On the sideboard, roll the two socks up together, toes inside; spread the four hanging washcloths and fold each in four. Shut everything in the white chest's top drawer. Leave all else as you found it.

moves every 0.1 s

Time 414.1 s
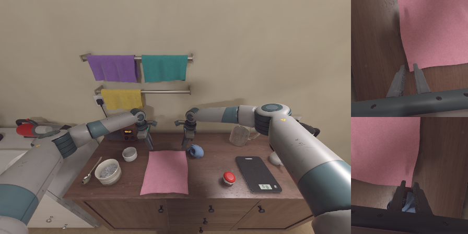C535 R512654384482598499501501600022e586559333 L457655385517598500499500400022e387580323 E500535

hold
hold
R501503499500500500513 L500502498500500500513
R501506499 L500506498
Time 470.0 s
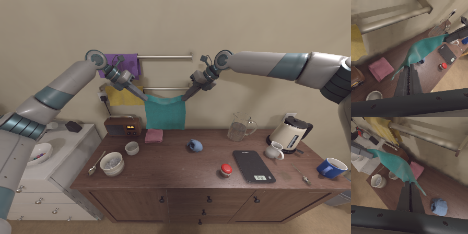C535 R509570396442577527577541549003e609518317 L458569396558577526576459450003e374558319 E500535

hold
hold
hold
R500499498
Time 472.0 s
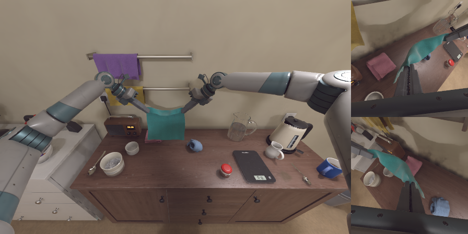C535 R509592398442577525577543547003e609529321 L458592399559578523576458450003e373569317 E500535

R500529502 L499529501e502512499
R501529500499500500500 L499528500499500500500
R501529498 L499529499499500500500
R501529496498500500500e496517505 L500529496498500500500
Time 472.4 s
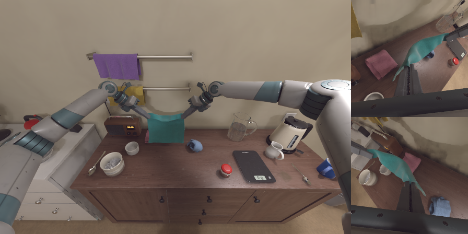C535 R509603399442578524577543547003e608535323 L457603399559578522576457451003e373574315 E500535

R500529495e495515505 L500529495
R500528494498501500500 L501528493498500500500
R500528491498501500500 L500528492498500500500
R501526487497500500500 L500526488497500500500
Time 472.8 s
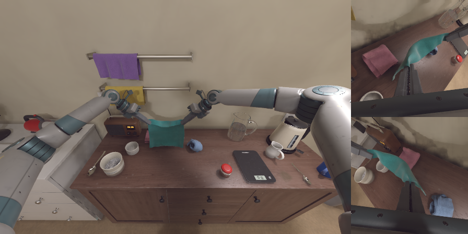C535 R509614397442579522577544545003e608539324 L457614397559579520576456452003e373579314 E500535

R501524484497500500500 L500525484497499500500
R501523481497500500500 L501523480497499500500
R500522479497500501500 L501522478497500500500
R500522477497500501500e502509500 L500521478497500500500
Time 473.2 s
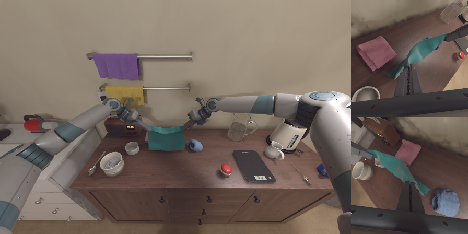C535 R509623391442579519577546544003e609544323 L457623391558579518576454454003e370584310 E500535

R501522477497500500500 L500521478497501500500
R501521478497500500500 L500521478497501499500
R501521478497500500500 L500522478496500499500e494508491
R501522478496500500500 L500522478496500500500
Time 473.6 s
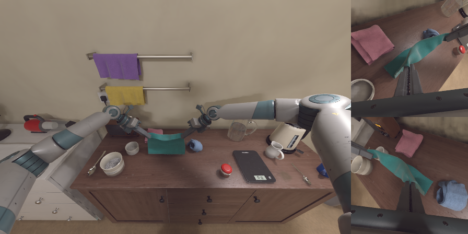C535 R509631383442580516577548542003e611545323 L457631384559580514576452456003e367588306 E500535

R501521477496500500500 L501521478496500500500
R500521477497500500500 L501520477497500500500
R500520476497500500500 L500520476497500500500
R500519475496500500500 L500520475496500500500
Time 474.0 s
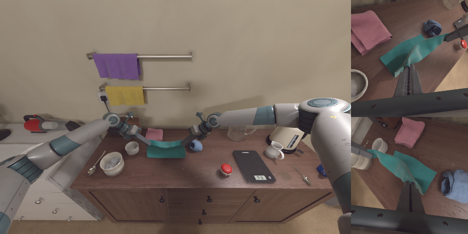C535 R509639375442580513577550540003e612548322 L457639376558580511576450458003e364590302 E500535

R500518475496500500500e499507501 L500518475496500500500
R501518475496500500500 L501518475496500500500
R501518474496500500500 L500518475496500500500
R501519474496500500500 L500519474496500500500
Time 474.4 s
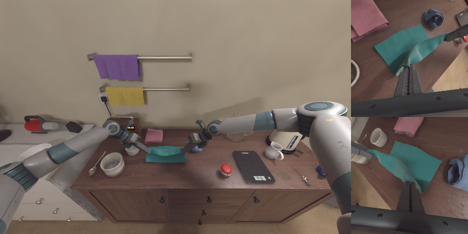C535 R509647367442581509577552537003e612551322 L457647367558581507576449460003e362594297 E500535

R500518475496500500500 L500518475496500500500
R500518475496500500500 L500518475496500500500
R500518474496500500500e500509500 L500518475496500500500
R501518473496500500500e498508501 L500517474496500500500
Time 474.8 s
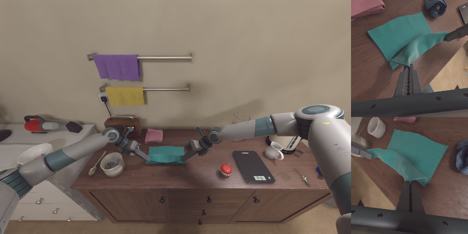C535 R509654358442581505577553535003e613554322 L456654359558581503576447463003e360596293 E500535

R501517473496500500500 L501516474496500500500
R501516473496499500500e503513498 L501516473496500500500
R500515473e506517496 L500516473497500500500
R500515473497500500500e505519496 L500515473497500500500
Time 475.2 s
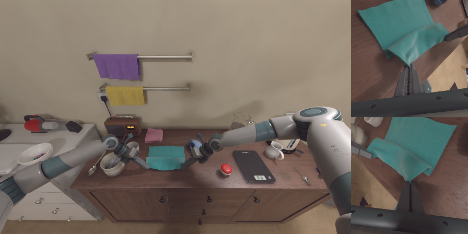C535 R509660349442581501577555533003e614556321 L456660349558581499576445465003e358598289 E500535

R500514472497500500500e506519495 L500514473497500500500
R501512471e509518493 L501512471
R501509471e509515493 L500509471
R501506475e506510495 L500506475
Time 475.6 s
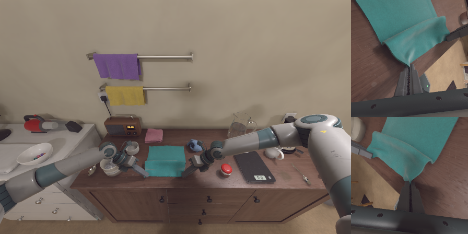C535 R509664339442581498577556531003e616562319 L456664339558581497576445467003e355599284 E500535

R500503481e502505498 L500503482
R500502489e501503499 L500501490
Re498501501 L500500495
hold
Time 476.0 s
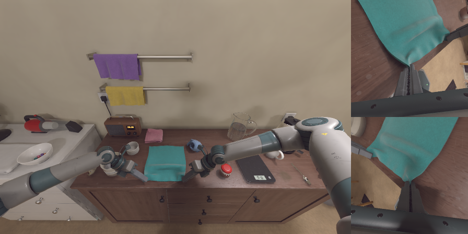C535 R509666334442581498577556531003e617564319 L456666335558581497576444467003e353599281 E500535

hold
hold
R500499495 L500499497
R501499492 L500500494
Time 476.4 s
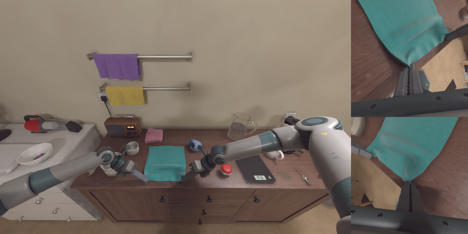C535 R509666334442581498577556531003e617563319 L456666335558581497576444467003e353599281 E500535

R501500491 L501500491
R501500491 L501500491
R500499493
hold
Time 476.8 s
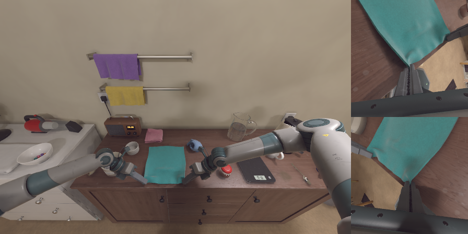C535 R509666332442581498577556531003e618564318 L456666332558581497576444467003e352599280 E500535

R500499498 L501499498
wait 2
L500499499
R500499498501501500519 L500499499500500500519
L500498499
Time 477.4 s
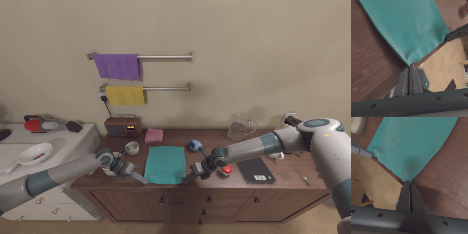C535 R509666331442581499577556531017e618565318 L456666332558581497576444467008e352599280 E500535

R500498499
hold
hold
hold
hold
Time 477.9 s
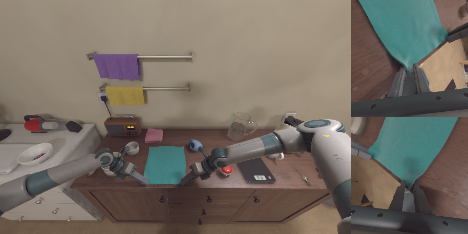C535 R509665331442581499577555531022e619565317 L456666332558581497576444467022e352599280 E500535

R506494499 L495493500
R512487499500499500500 L489487500
R518480501499499500500e517488489 L483479502
R519475504500498500500e518488487 L482475505501501500500
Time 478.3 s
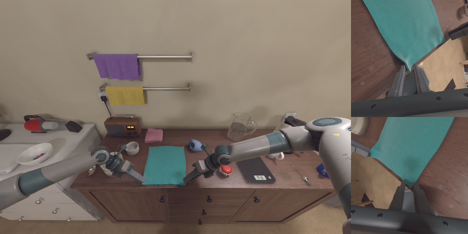C535 R514661332442581499577555531022e622561315 L452661333558581497576444467022e350596278 E500535

R512476512502494498500e508487495 L488475513503506501500
R502477522505488497500 L497478522505511503500
R494481528506485495500 L504481528506515505500
R490482531506484495500 L507482531506515506500
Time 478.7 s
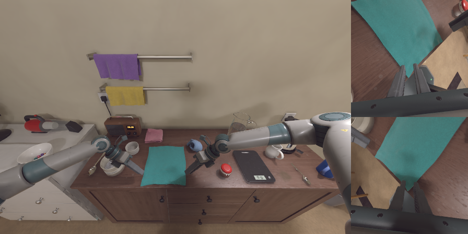C535 R515653340446584495574550545022e622557316 L450653341555584495573450453022e352593284 E500535

R489482531506485495500 L508482532507515505500
R489482531507485495500 L508482531507515505500
R490483532507485495500 L508483531507515505500
R491486532507485495500e472494517 L508485532507515505500
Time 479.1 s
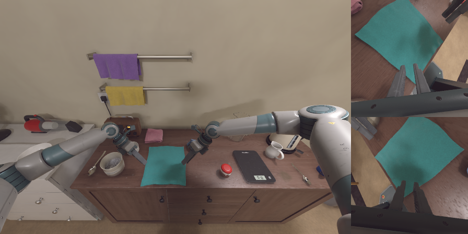C535 R511647352453588492566541562022e614554321 L453647353548587492565458436022e360592296 E500535

R493492532507484495500e472496516 L506492532507516506500
R496498531508483495500 L504498531508517506500
R498504531509482494500 L502504530508518506500e525494527
R500508530509482494500 L501507530509518506500
